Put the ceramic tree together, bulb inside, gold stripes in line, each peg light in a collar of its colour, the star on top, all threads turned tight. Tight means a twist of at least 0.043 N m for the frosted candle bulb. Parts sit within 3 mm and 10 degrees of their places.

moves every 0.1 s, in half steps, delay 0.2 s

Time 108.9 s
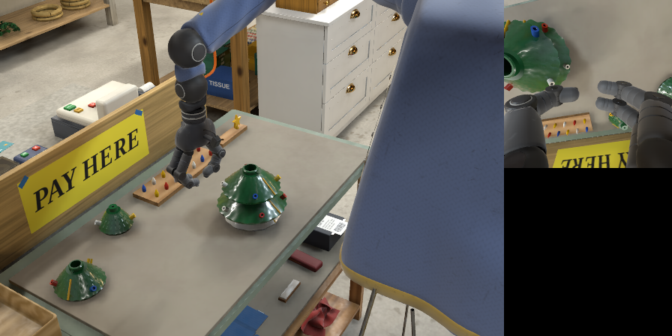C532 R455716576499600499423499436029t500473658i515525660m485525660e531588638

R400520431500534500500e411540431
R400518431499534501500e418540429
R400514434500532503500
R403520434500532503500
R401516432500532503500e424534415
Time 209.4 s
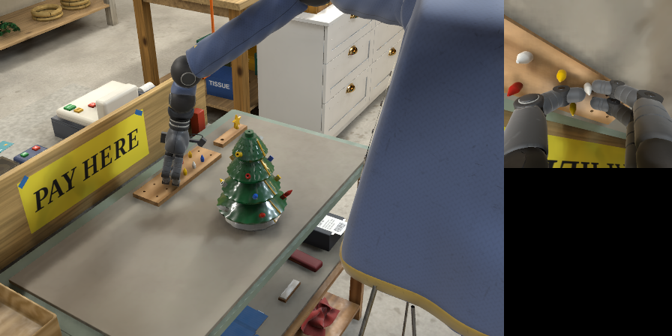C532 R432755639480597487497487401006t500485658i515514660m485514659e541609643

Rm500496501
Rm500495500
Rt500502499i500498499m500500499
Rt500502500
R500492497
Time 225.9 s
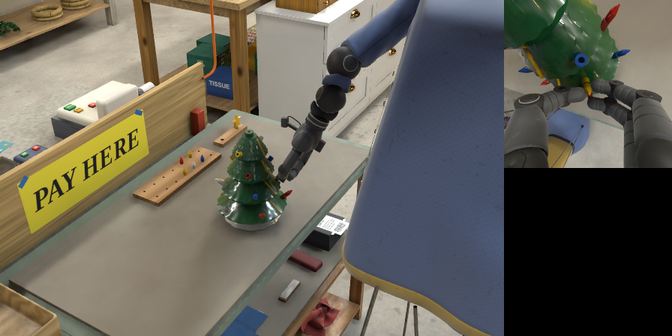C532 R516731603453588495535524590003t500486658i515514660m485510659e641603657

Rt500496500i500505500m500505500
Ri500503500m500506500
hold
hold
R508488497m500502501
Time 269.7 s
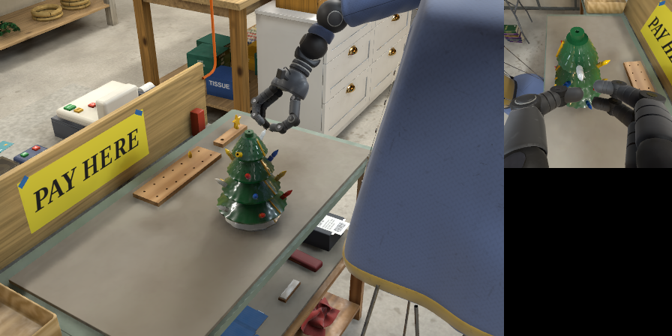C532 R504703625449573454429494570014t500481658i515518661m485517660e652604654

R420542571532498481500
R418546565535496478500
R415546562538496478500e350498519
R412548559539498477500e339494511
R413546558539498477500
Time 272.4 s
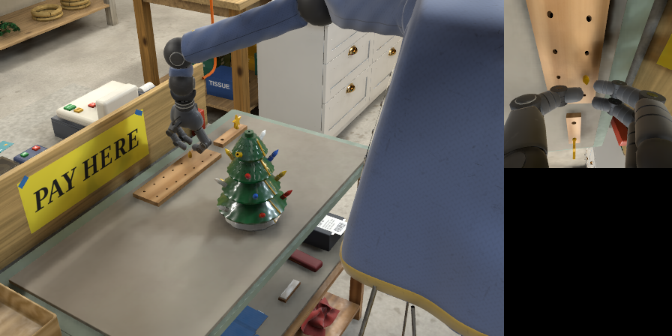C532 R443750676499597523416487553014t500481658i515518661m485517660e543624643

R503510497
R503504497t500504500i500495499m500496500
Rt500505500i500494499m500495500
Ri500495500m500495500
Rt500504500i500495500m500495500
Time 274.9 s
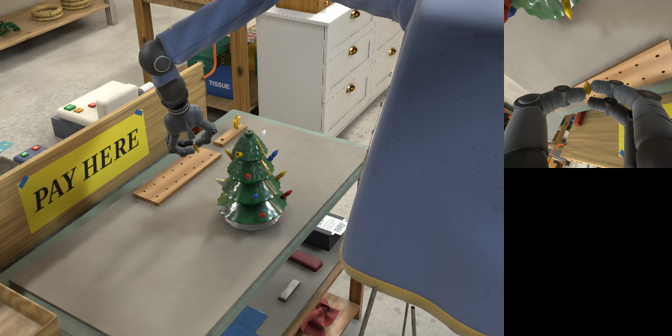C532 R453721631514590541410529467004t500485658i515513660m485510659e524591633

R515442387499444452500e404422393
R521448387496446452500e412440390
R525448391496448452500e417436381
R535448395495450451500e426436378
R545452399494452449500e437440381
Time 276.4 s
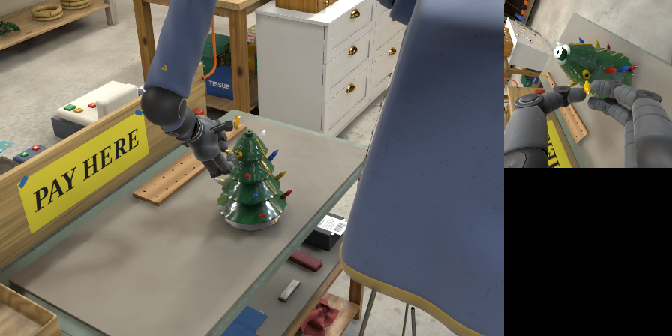C532 R479700584534572560513559421004t500485658i515513660m485510659e489548577

R501496499
hold
hold
hold
hold
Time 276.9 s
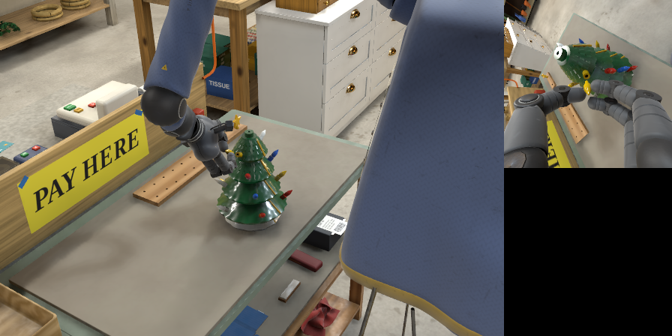C532 R479699584534572560513559421004t500485658i515513660m485510659e489548578

R506500497501500499500
R510504501503500497500
R513506504504498499500
R511504503504498499500
hold
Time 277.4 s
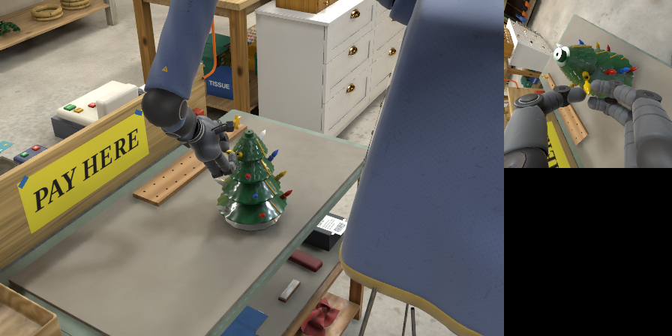C532 R480700584535571561514560421004t500485658i515513660m485510659e488549577

R503498497
hold
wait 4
R500500500
R501504501
R501504501
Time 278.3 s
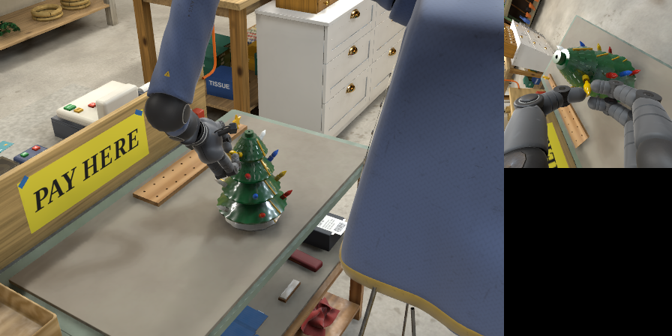C532 R481701585535570562515561422004t500485658i515513660m485510659e488550577

R500504503
R504504504
R507504504
R507502504
R507502504
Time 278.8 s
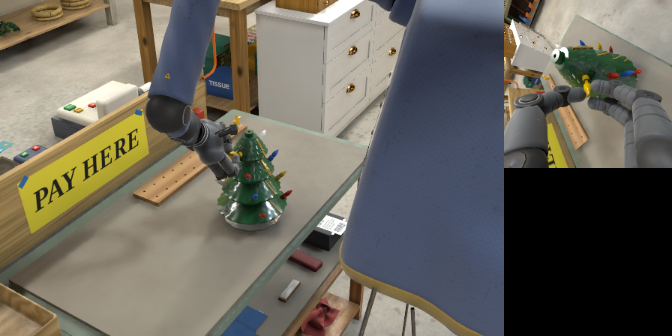C532 R482703587535570562515561422004t500485658i515513660m485510659e488551578

hold
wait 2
Ri500499499
Rt500500501i500499500
Rt500498500i500502500m500502500
Rt500497500i500503500m500503500
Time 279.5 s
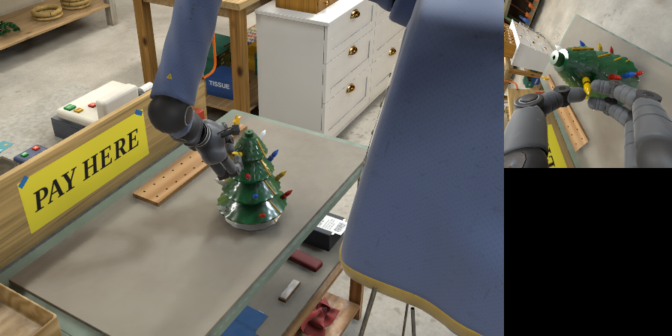C532 R483704588535570562515561422004t500485658i515513660m485510659e488552579

Rt500496500i500505500m500505500
Rt500497500i500503500m500505500
hold
Rm500503501
R494492489
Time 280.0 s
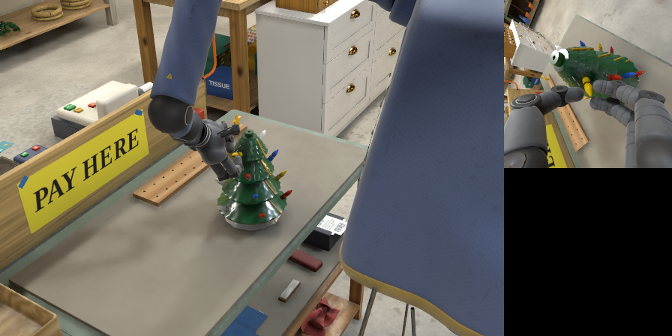C532 R483704588535570562515561422013t500481659i515518660m485516659e488552579

R484480473
R473466474499498499500t500498500i500502500m500502500
R463454492493496499500m500502500e513462493
R459446528486490497500
R459444566479484496500
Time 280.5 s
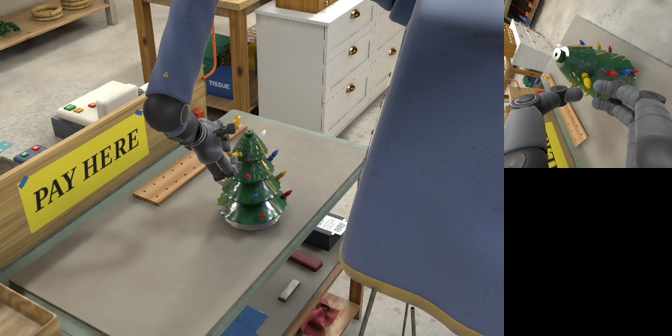C532 R478699584535571562516560422016t500480659i515519660m485518660e489547576

R468456597473482496500
R476476614473480496500
R488496619475480498500
R495512617476480499500
R502524613477480500500e581530615
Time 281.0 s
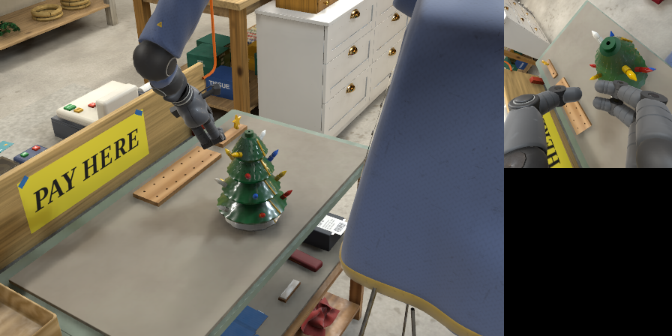C532 R469689606529581550531542415018t500479659i515520660m485519660e507535597

R509532612479480502500e587548620
R514540612480480503500e587556612
R517546611480480503500e585560599
R516548610479480505500e583562589
R514548609479480505500e579562579
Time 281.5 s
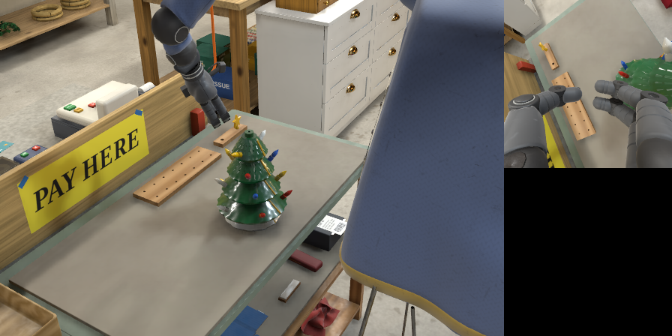C532 R470698638522590537547523415018t500479659i515520660m485519660e530546626

R514546609480478506500e576564571
R513546610480476506500e580584572
R510544610480476506500e590612576
R512542614482476507500e589624569
R512542614480476509500e576626554
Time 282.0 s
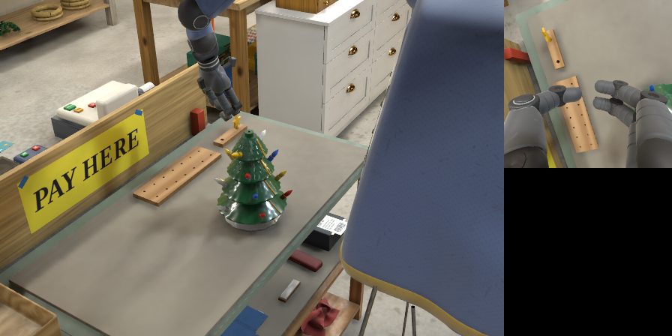C532 R473711668514597521563508423018t500479659i515520660m485519660e552565645

R512542614483478509500e551622536
R513542613486478509500e530614521
R513544610486478509500e500596506
R514548603487482507500e467578491
R514552595492486506500e446570478
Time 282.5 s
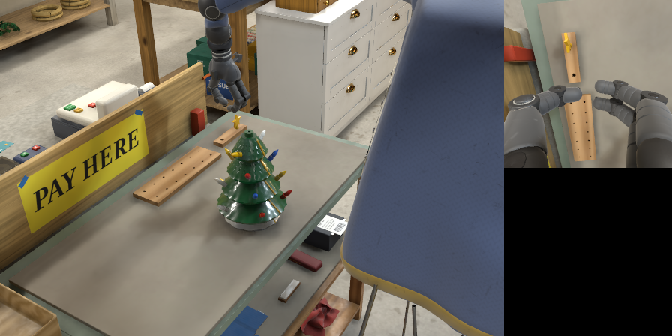C532 R476723699505600506578500437018t500479659i515520660m485519660e564593654

R510550573496490507500e446572481
R508542544499494504500e459572479
R505536518e466560481
R501534501e470548482
R498522493e477536486
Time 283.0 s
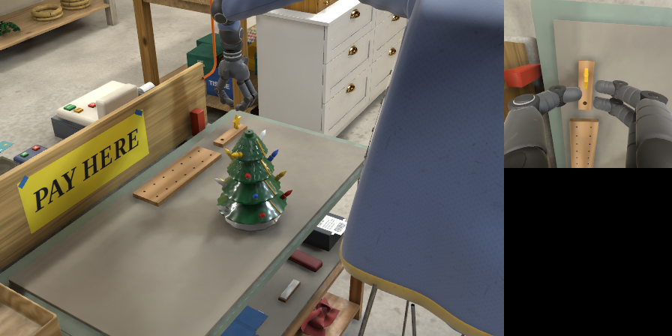C532 R479736720500600499584499445018t500479659i515520660m485519660e555607650

hold
hold
R503496497
hold
hold
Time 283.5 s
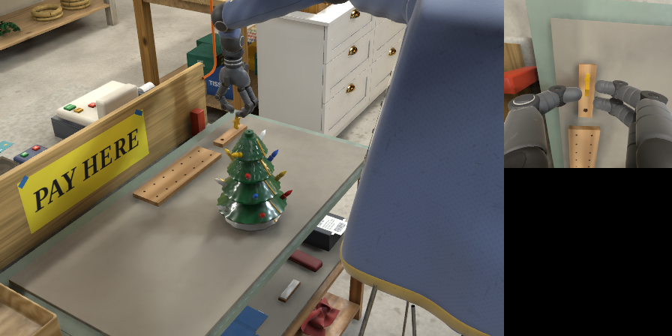C532 R479741720500600500584500445018t500479659i515520660m485519660e554610650

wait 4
R503494494
hold
hold
hold
R501514496500502500500
R500532497500506500500
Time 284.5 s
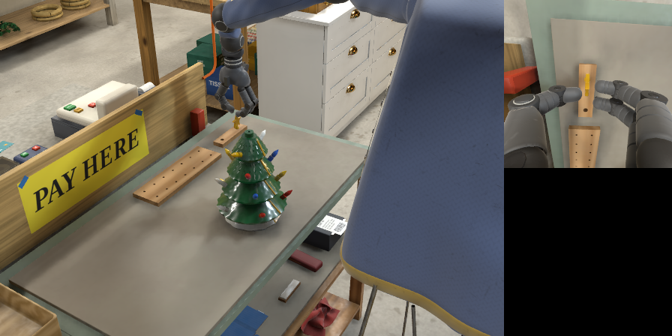C532 R479740720500600500584500445018t500479659i515520660m485519660e555610650

R500540497
R500536497
R501520496
R504506496t500505500i500495500m500496500
Rt500506500m500495500
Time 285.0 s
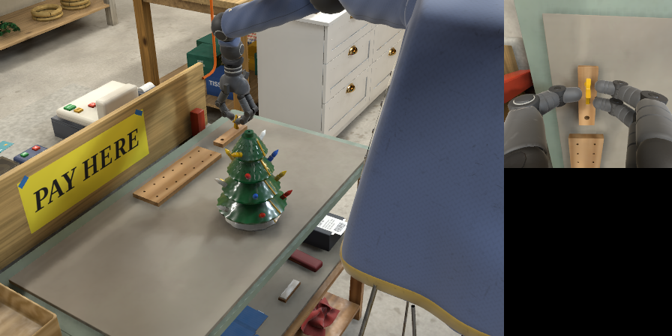C532 R478749720500600499582499443018t500479659i515520660m485519660e550617647

Ri500495500m500495500
Rt500504500i500494500m500495500
Rt500503500i500495500m500495500
Rt500498500i500494500m500495500
Rt500500499i500499499m500499499
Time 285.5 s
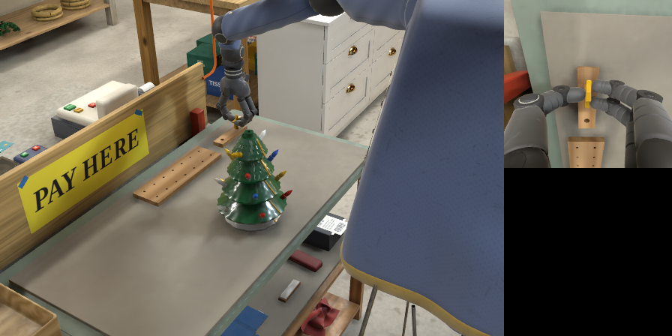C532 R479750720500600499582500443005t500485659i515513661m485514660e551617647

Rt500503498i500499498m500499498
R504492496t500504497
R501472496t500505498i500498499m500498499
R501448493i500497499m500497499
R505436474t500503499
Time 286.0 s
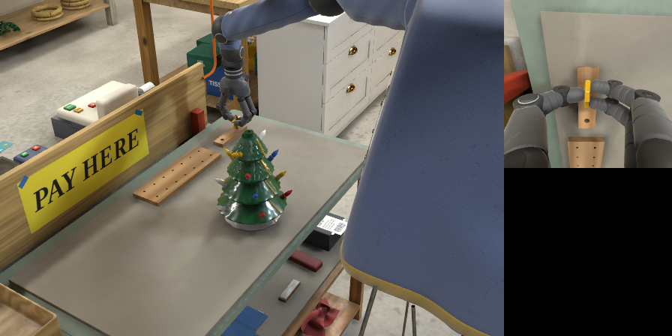C532 R479749720500600499582500443005t500485658i515512660m485513660e552616648

R509434450
R513434421
R512434398
R514432385
R512434384
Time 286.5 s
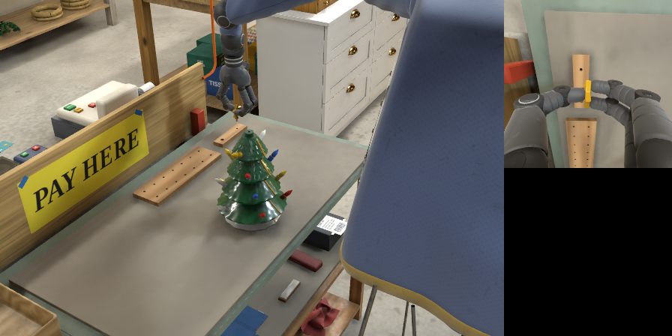C532 R480733708500600501582501443004t500486658i515512660m485512660e570600656

R512432384499502499500
R512432384
R514432385
R512432387496500499500
R512432387
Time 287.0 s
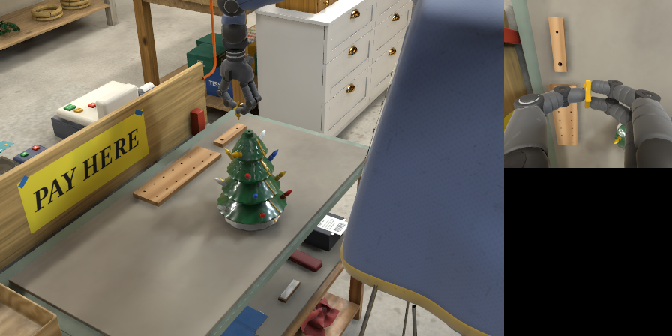C532 R484715678499600502582501442004t500486658i515512660m485512660e587591659

R512432384
R512434384497502497500
R512434384e501474499
R512436384e499476499
R514438382e494474497
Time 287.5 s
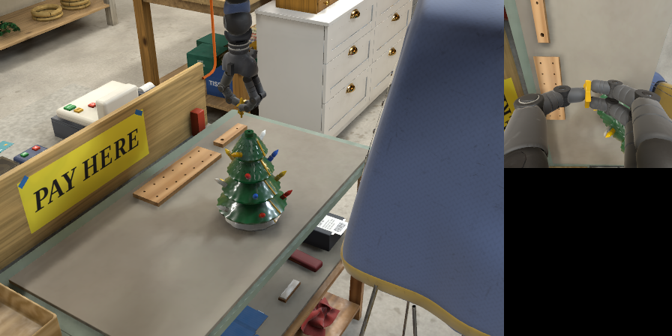C532 R488698649499600501581501442004t500486658i515512660m485512660e592584660

R514440382e489478497
R511438382e482478496
R512442381497502497500e473474493
R511448385e467470491
R508466405e469460489
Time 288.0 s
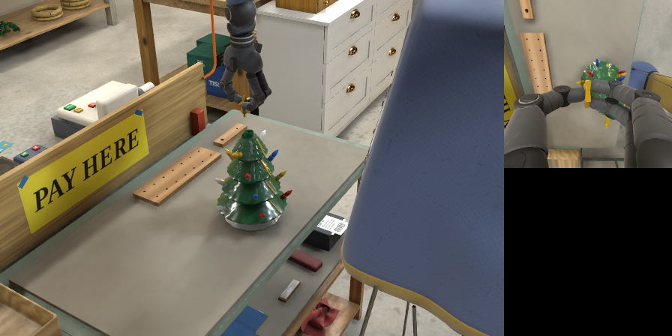C532 R492681615499600501581501441004t500486658i515512660m485512660e588577658

R507488429e476446488
R505510460e481454488
R501520484e489472492
R501516496e501488499
hold
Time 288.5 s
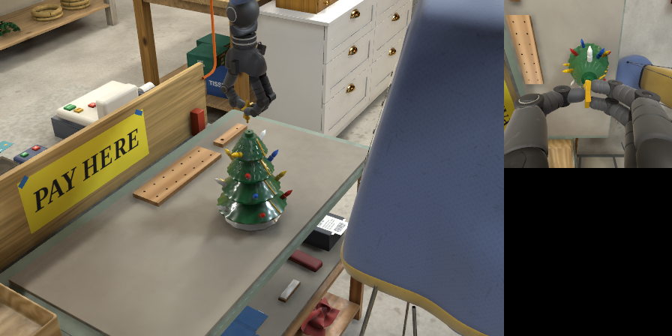C532 R493678600500600501581500441004t500486658i515512660m485512660e581565655

hold
hold
hold
hold
hold
hold
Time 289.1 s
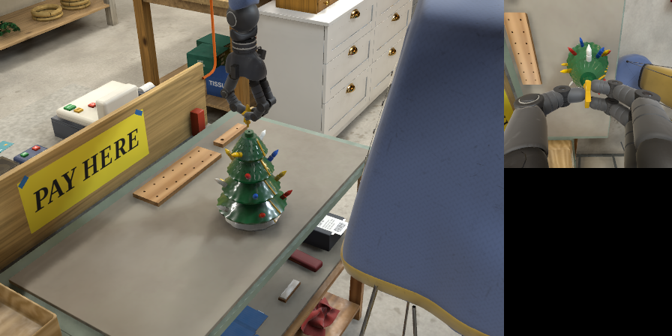C532 R493680600500600500581500441004t500486658i515512660m485512660e581564654

hold
hold
R500500497
hold
R500498497
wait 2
R501504496497498497500e500500500
R501512493494496494500e496496499
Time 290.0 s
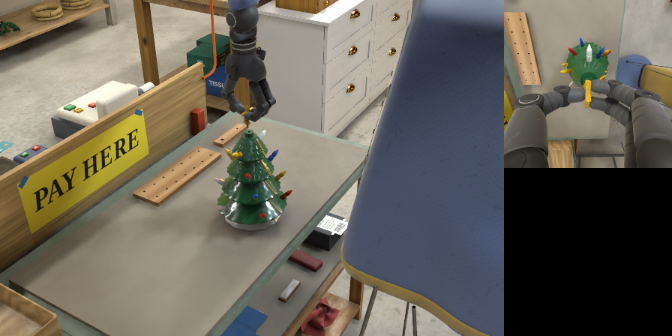C532 R493680600500600500581500441004t500486658i515512660m485512660e580564654

R500516494496498496500e496494499
R501516496e499492499
R501514496
R501512496
R500506497
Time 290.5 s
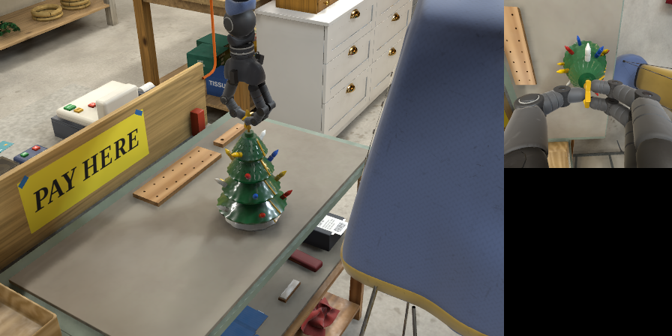C532 R493685600503600497581496442004t500486658i515512660m485512660e578562653

hold
hold
hold
hold
hold
hold
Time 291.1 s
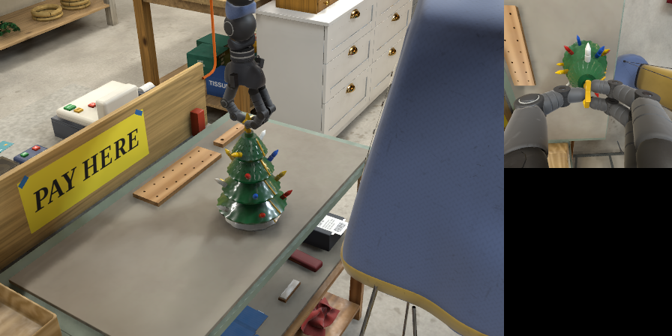C532 R493686600503600497581496442004t500486658i515512660m485512660e578563653

hold
hold
Rt500502500i500496498
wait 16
Rt500502499i500497499
Rt500501499i500499499m500499499
Rt500499500i500501500m500501500
Rt500498500i500502500m500502500
Rt500497500i500503500m500503500
Rt500496500i500504500m500504500
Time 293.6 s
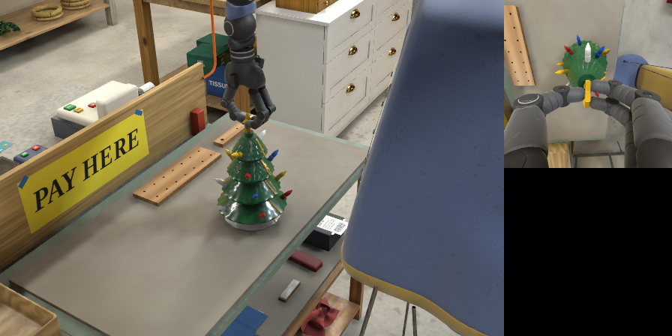C532 R493686600503600497581496442006t500484658i515513660m485514660e578563653

Rt500496500i500506500m500505500
Rm500504500
hold
hold
hold
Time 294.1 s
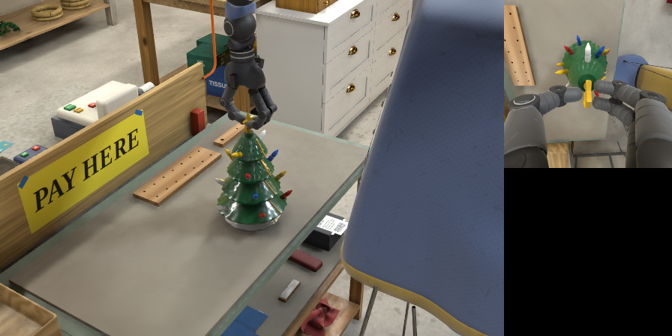C532 R493686600503600497581496442017t500479658i515519660m485519660e578563653

R501480496
R503458497
R499444501
R496444510t500499500i500501500m500501500e517474497
R488456533499500499500t500491500i500509500m500509500e518480498
R477470561t500489501i500511500m500511500e518492501
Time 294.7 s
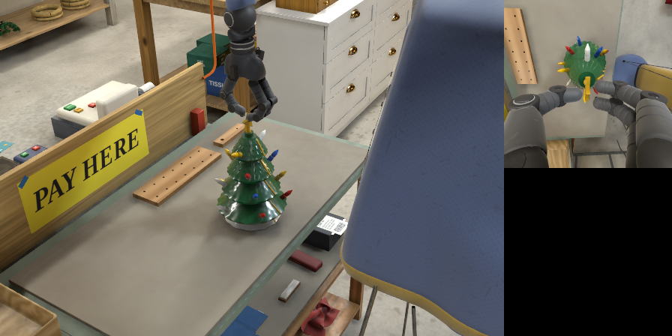C532 R493676601503600497582496442018t500479658i515520660m485519660e581558653

R470478583t500491500e514500503
R468476591e510498501
R472478578e503496500
R478482560e499498499
R486488534
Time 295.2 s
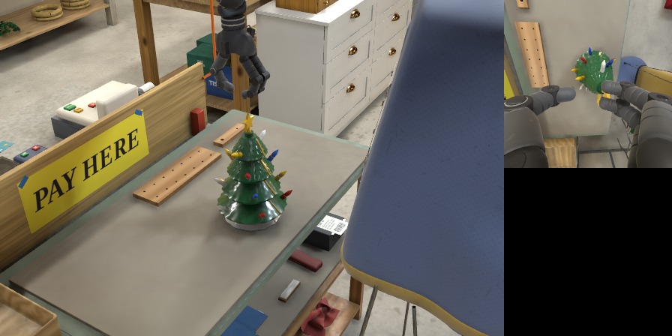C532 R486670622503600495581494442039t500468658i515530660m485530660e584556653

hold
hold
hold
hold
hold
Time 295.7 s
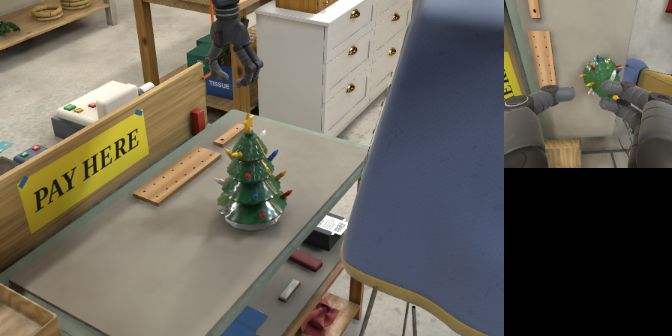C532 R484669627503600496582495442040t500468658i515531660m485530660e584555653

hold
hold
hold
hold
hold
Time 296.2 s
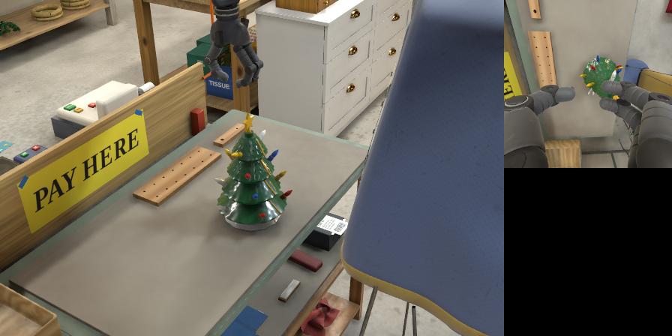C532 R484669627503600496582495442040t500468658i515531660m485530660e584555653

hold
hold
hold
hold
hold
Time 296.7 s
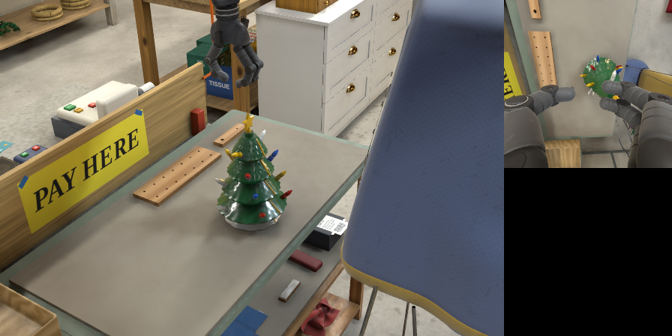C532 R484669627503600496582495442040t500468658i515531660m485530660e584555653

done
